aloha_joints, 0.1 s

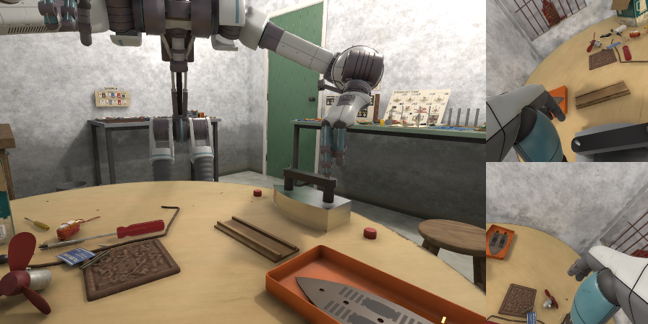R joints 82 58 -52 131 -126 93 -119, 613 -211 422, 0 0 -100, 100 0 0, 119, tips 21 -14 152, 30 130 154, 6 130 155. L joints 52 61 -45 102 76 -52 -18, 662 317 149, -1 0 -100, -70 72 1, 63, tips 21 -1 153, 22 -114 155, 8 -55 93. Torso joints 503. Base. Camera 1236 -54 291, -95 25 -21, 25 97 0
[0.912, 1.066, -0.786, 1.787, 1.327, -0.906, -0.322, 0.53, 0.021, -0.001, 0.153, 0.022, -0.114, 0.155, 0.008, -0.055, 0.093, 1.425, 1.018, -0.912, 2.285, -2.205, 1.617, -2.085, 1.00, 0.021, -0.014, 0.152, 0.030, 0.130, 0.154, 0.006, 0.130, 0.155, 0.503, 0.000, 0.000, 0.000]

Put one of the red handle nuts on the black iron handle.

[0.934, 1.028, -0.779, 1.722, 1.170, -0.889, -0.095, 0.42, 0.022, -0.012, 0.153, 0.022, -0.106, 0.155, 0.008, -0.054, 0.092, 1.426, 1.018, -0.912, 2.285, -2.204, 1.617, -2.085, 1.00, 0.021, -0.014, 0.152, 0.030, 0.130, 0.154, 0.006, 0.130, 0.155, 0.503, 0.000, 0.000, 0.000]
